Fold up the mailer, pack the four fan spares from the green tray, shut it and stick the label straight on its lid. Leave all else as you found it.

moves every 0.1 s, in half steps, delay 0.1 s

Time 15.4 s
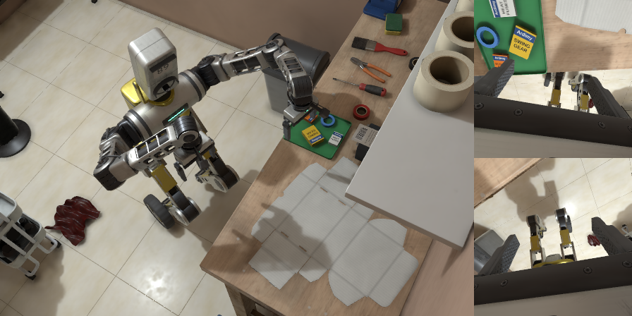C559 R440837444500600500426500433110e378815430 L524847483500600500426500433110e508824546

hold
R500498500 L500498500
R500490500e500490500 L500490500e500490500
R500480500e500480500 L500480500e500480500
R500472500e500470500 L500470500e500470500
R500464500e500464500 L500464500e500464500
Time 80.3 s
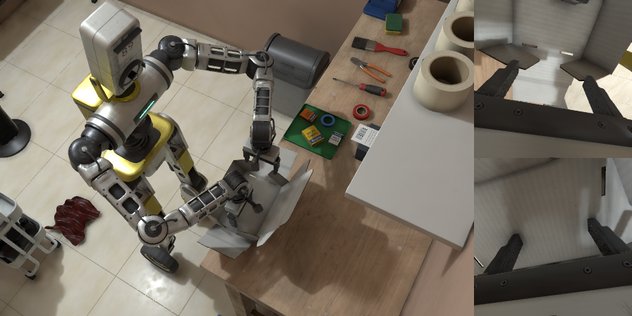C559 R471887426501600499453500412099e411826386 L490869459496600502412495547082e492820530

L510540497495500489474
L508536497492500483476
L504536501495500489500
hold
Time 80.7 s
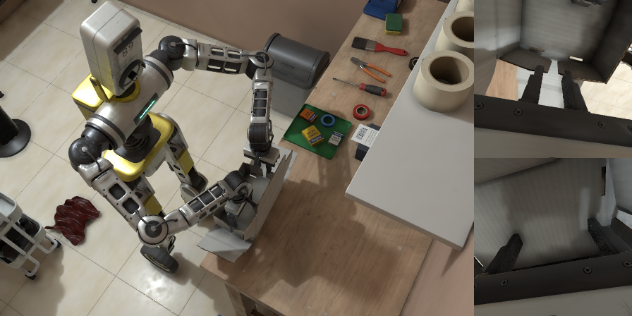C559 R471888426501600499453500412099e411826386 L492872458505600497412506546029e492822531

hold
R498488500498498500493
R498456502501498494480
R502414500502498486500
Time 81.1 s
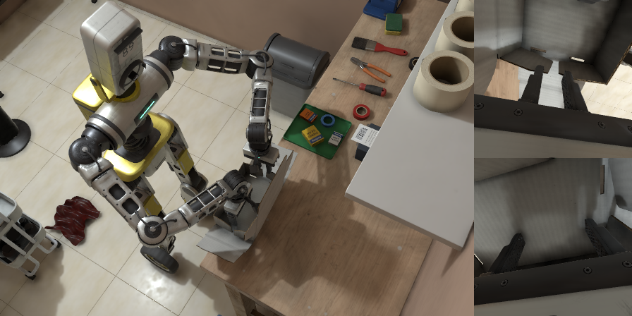C559 R470885426502600499453500412079e411825385 L492872458506600496412507546029e492822532

R502392500504496482487e486450468
R504388501505494480500
R502396498504496482494
R494418485504496482500
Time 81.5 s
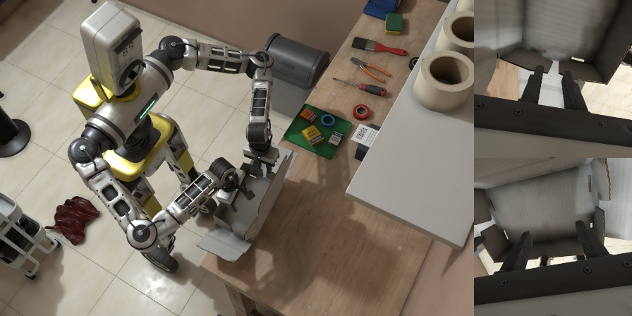C559 R470862426516599503457510410060e407816379 L492872458506600496412507546029e492822532

R486442466504496482500
R475466440506494481500
R466482419507494479500
R458490406507494477500
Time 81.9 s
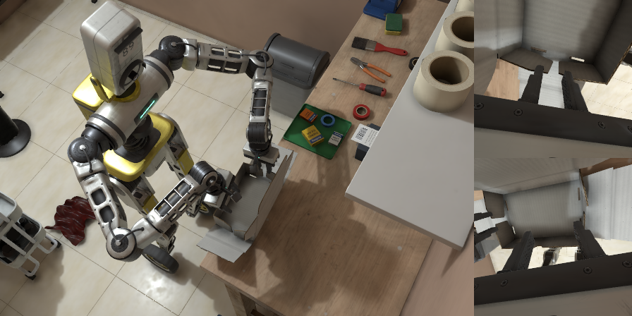C559 R465850417531595507462519409060e396812371 L492872458506600496412507546029e492822532

R456494400507494475500
R455494397508494473500e350486477
R453494397508494473500
R453492395507494475500
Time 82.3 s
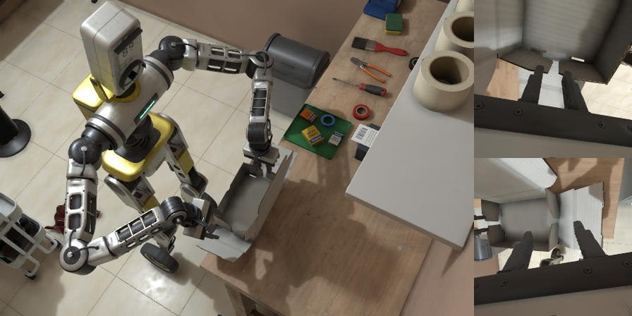C559 R455848395549586514472531409060e365811363 L492872458506600496412507546029e492822532

R457494398505494474500
R463498411505494476500
R471506426505496478500
R488526450502498486500
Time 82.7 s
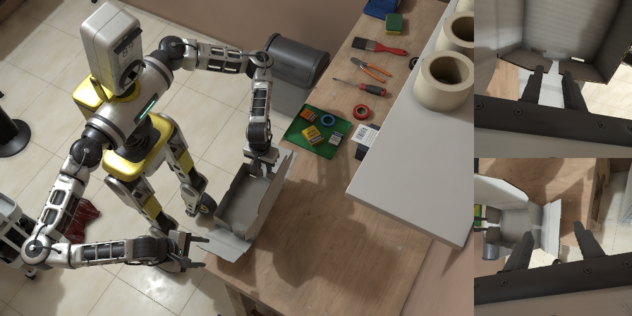C559 R445846374564574521483540410060e340806365 L492872458506600496412508546029e492822532

R505548474501498494500
R525574495
R537594509
R537590513
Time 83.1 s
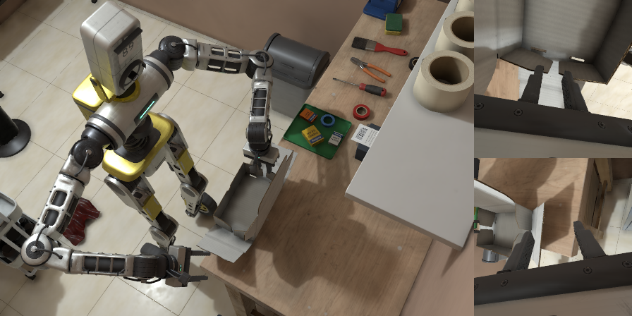C559 R447859369567571522486541410060e339808366 L492872458506600496412507546029e492822532

R530572514
R526536521
R524508535e521504497
R530494552
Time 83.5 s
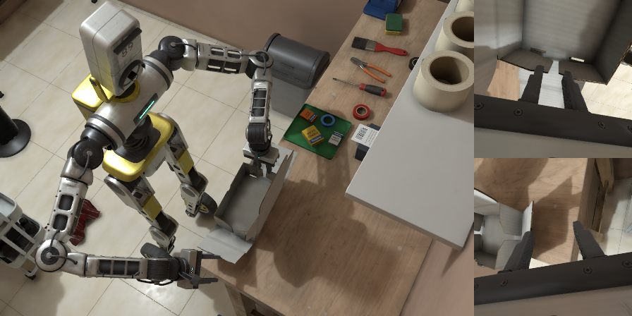C559 R453869372568570521485541410059e346815365 L492872458507600496412508546029e492822532

R531486556
R530476552
R530476552
R530480552
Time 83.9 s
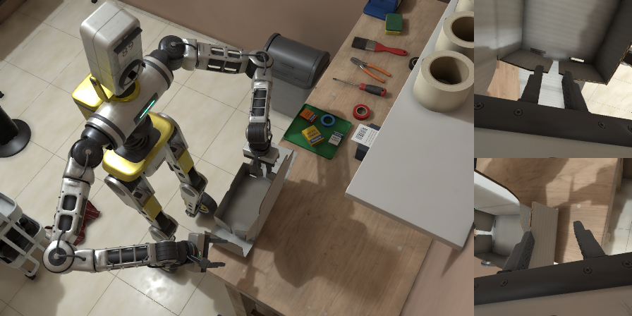C559 R459865384567571522486542410060e351815364 L492872458506600496412507546030e492822532

R530484552
R528488548 L499524504507500509500
R525492541 L498526504510500517500
R515496524 L498526504512500520500
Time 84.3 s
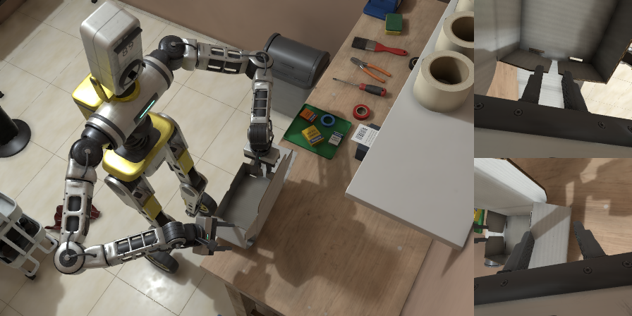C559 R465861395567571522485541410060e358818364 L492872458502600498412503547029e492822531

R507500505 L499528504512498520496
R504502499500500500500 L502528502508498513500
hold
hold
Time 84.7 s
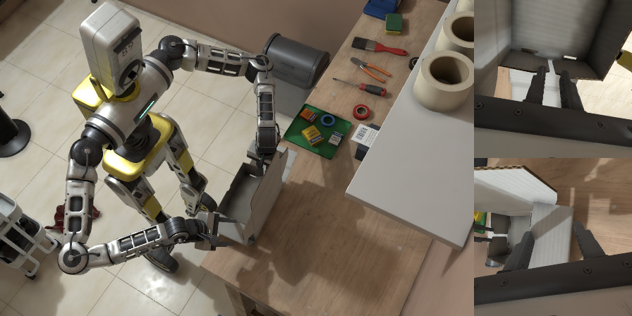C559 R466861397567571522485541410060e360819364 L491873458492600504412491547022e492822528

R502504498
hold
R506514501504494499507
R512530503515484494500
R515542506523480491510
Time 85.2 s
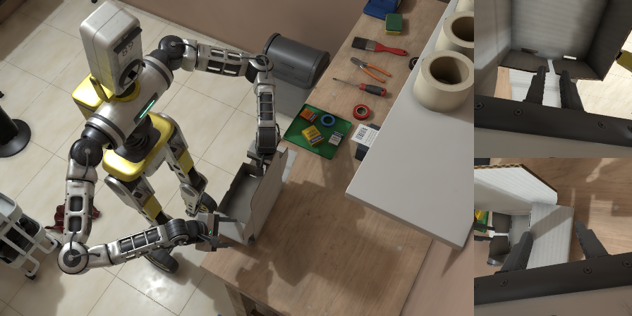C559 R466862397568569526489544411067e360819364 L491873458491600504412491546022e492822528

R518544504524480489500
R517532508515486490488e513520506
R516516520502496498500e516504500
R516506530491506505497 L504522502
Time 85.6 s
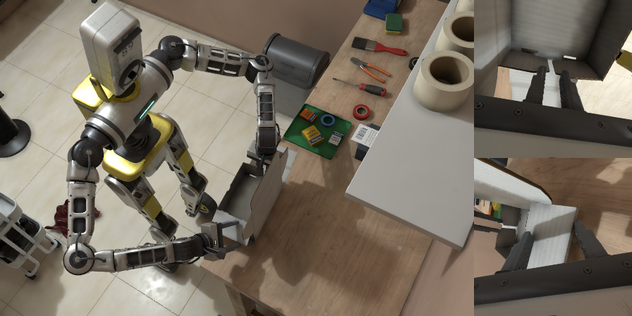C559 R469869399568559543503557418064e361824366 L491873458491600504412491546022e492822528

R518506537483512510500
R520508535478516511500
R522508531476518513500
R520508521481516510500
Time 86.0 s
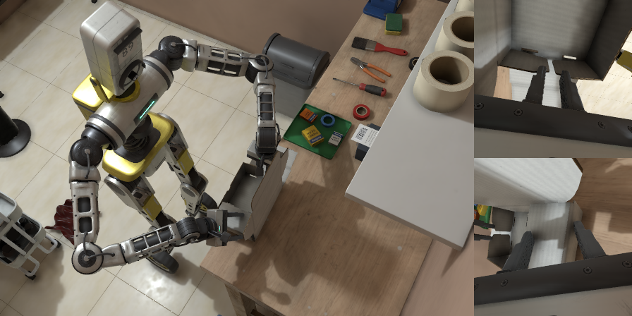C559 R472870407567568528491545411061e368823366 L491873458492600504412491546022e492822528

R513504508491508505500
R508504501498502502497
hold
hold
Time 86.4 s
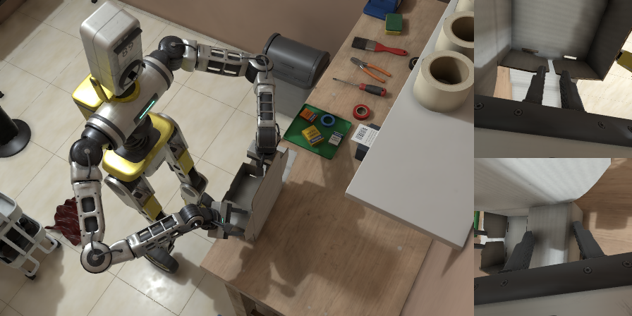C559 R474870408567572519484538409058e373825367 L491873458492600504412491546022e492822528

hold
hold
R500522500485510510489
R494540499467524518475
R490548499463530521500
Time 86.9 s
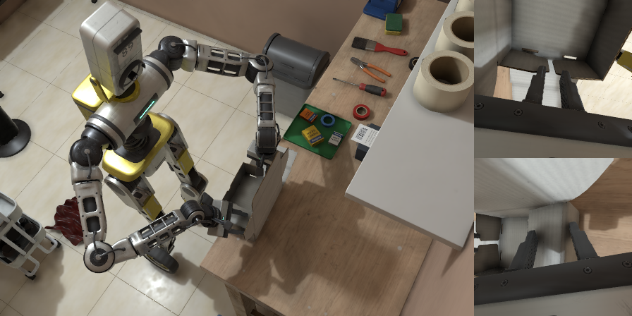C559 R474872407565576507477528407037e375825367 L491873458492600504412491546022e492822528

R487550504467528522495
R492546499474522517500
R494540499482514512500e534514520
R495526493
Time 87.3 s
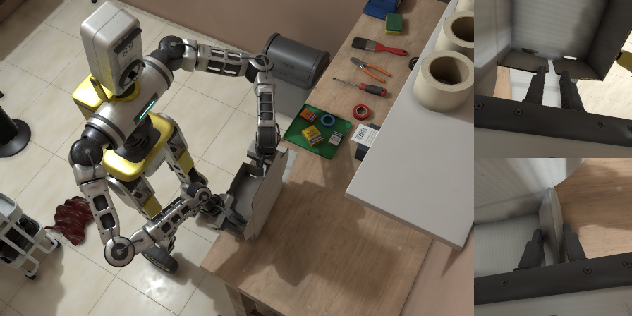C559 R472880407554581477457503410030e386831373 L491873458492600504412491546023e492822528

R496510485498502504486
R496504485
R497500490500500502490
hold
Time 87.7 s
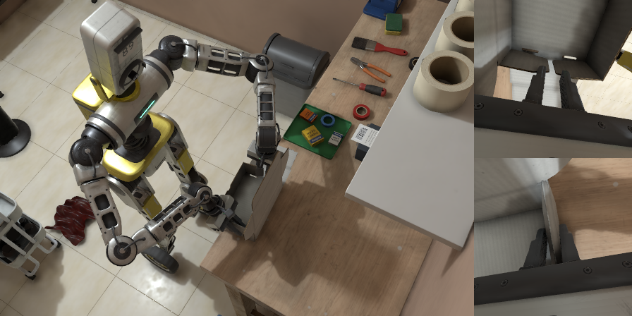C559 R471881406552581475456500410017e387831374 L491873458492600504412491546023e492822528

R499500492500500502492
R499500492500500502492
R501502494500500502493
R501508494500500502494
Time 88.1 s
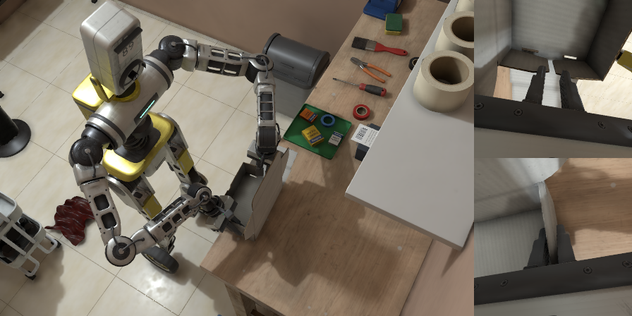C559 R470881406552581475456501410011e387831373 L491873458492600504412491546023e492822528

R501514496500500502494
R501518496500500502495
R502526496499500504495
R502532498
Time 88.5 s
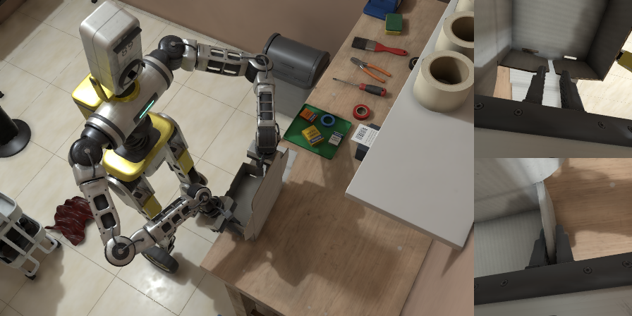C559 R470882405553581474455501411009e386832373 L491873458492600504412491546022e492822528

R502538498501500504504
R502542498
R502542498501498504508
R502540500
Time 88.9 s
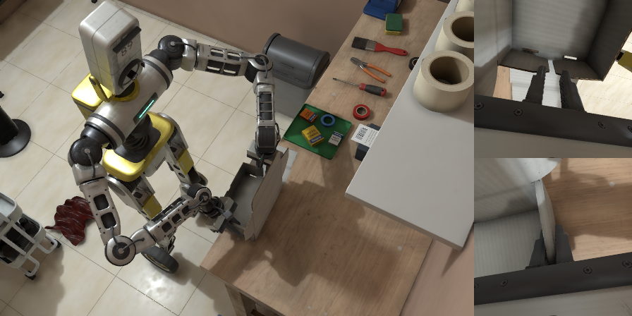C559 R470883405553581473455500411009e386832374 L491873458492600503412492546022e492822528

R502534498502498500513
hold
R502528496498500500500
hold
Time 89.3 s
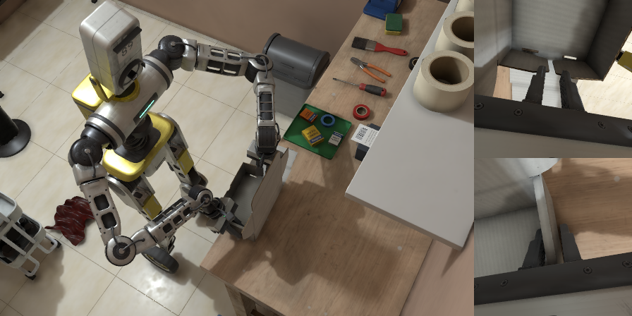C559 R470884406551583476455501410022e386833374 L491873458492600503412491546023e492822528

hold
R503500494501500504500
R505470495504500513503 L502520502
R509428495508500519500e530456490 L503500504
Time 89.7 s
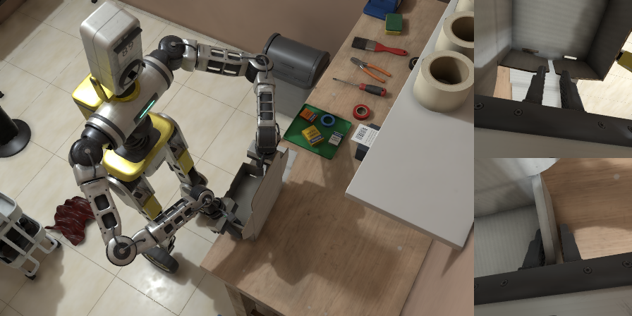C559 R470883405547585477455501411022e387832374 L491873458492600504412491546022e492822528

R504408501511500526507e537444491 L503480508502498500500
R501424510513500526500e538454501 L500472512494490497500
R499452524513500526525 L494476515489480491494
R500482550514500532500 L487496521480462485500
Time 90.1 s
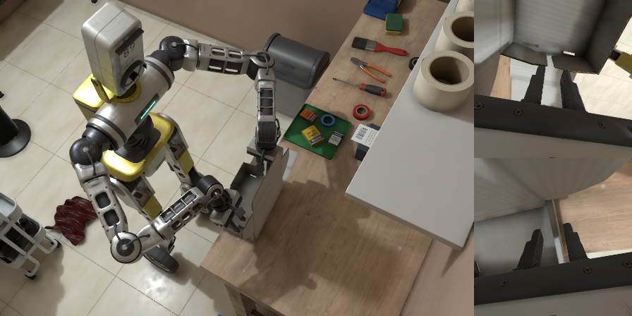C559 R470867406530594485455500411046e394822373 L491868460494600501409494542024e492821531

R501502569517500540514 L485514524468446482497
R502514567515500538500 L484522528462440481500
R500524550513500528500 L480524528460440485496
R498552528508500515500 L479522526457442490500
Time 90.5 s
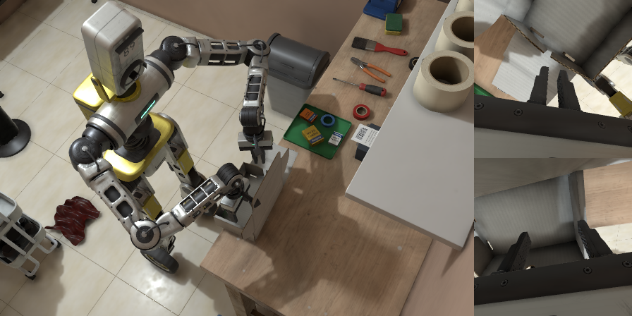C559 R471868420503600496455498411071e408821381 L488871466512597478401512502011e489824547

R499576510 L478522527454442494497
R500578502 L480524530450444496500
R502566500 L482522528448448499500
R500552500 L482520528445450503500
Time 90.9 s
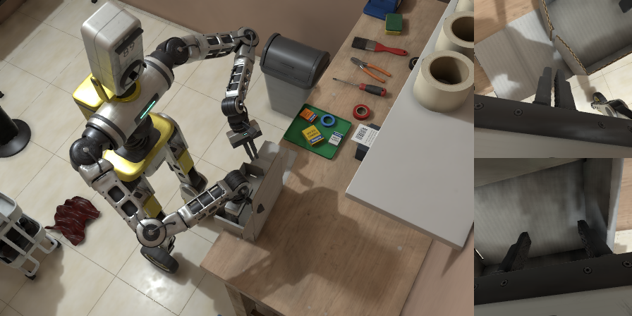C559 R470883422499600499455498411071e409828386 L483876472531583454411508456007e479828567

R500540498 L480518530443454505493
R500522498 L480516528443460507500
L485516524451468508500e454498545
L492510515471482506500e477498521
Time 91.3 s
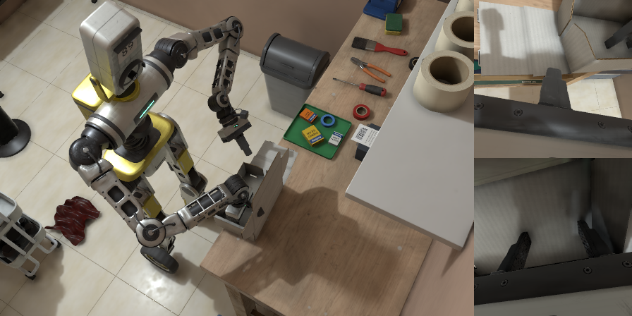C559 R471887422500600500456500410071e408831387 L478880479546561435430480431000e466829582

Re504498502 L498502504490494503500e493500507
hold
hold
L504532501
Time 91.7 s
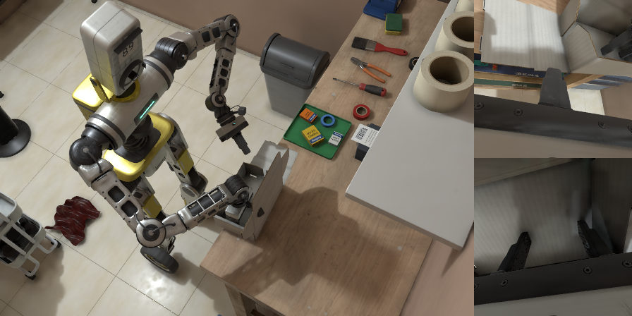C559 R471888422500600500456500410071e409830386 L477880480548556433434472430000e462828585

L504560501500502500500
L504568499
L509562495500502500500
L520538486
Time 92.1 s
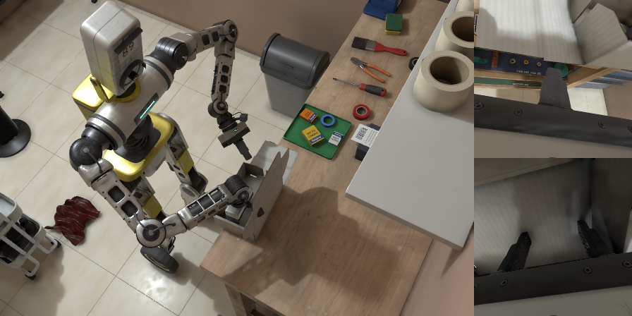C559 R471888422500600500456500410071e409830386 L478892480547556432433472431000e460833584

L531512480
L530488486
L523472497
L512456503e519466506
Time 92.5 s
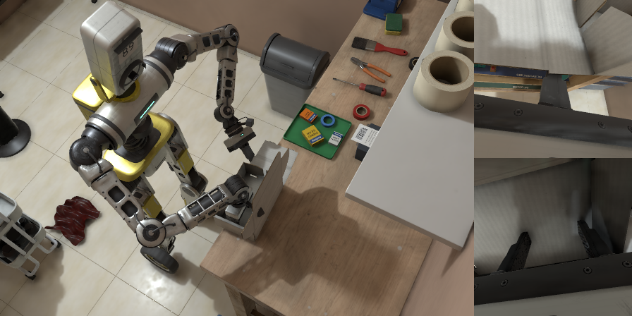C559 R471888422500600500456500410071e409830386 L483893477547556432433472431000e461836581

L508446501
L505444491501502504500
L503448478503504510500
L503454464504506515500
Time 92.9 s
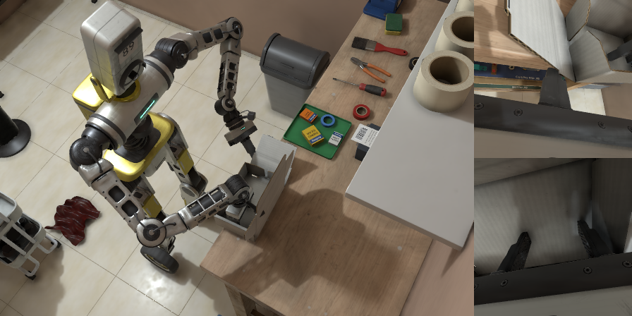C559 R471887422500600500455500411071e409830386 L484882476545558432433471432000e465830582

L504462456504508517510
L506468456504508517508
L509468459504508517515
L526468471504506515500
